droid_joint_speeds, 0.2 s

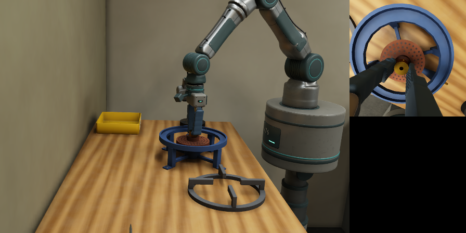R joints -16 40 97 0 42 -166, 588 160 108, 0 0 -100, 4 -100 0, 30. Torso joints 250. Camera 1029 1441 522, -27 -93 -26, -96 27 4

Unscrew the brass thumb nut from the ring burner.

[0.00, 0.01, -0.02, 0.01, 0.04, -0.09, 1.00, 0.000]
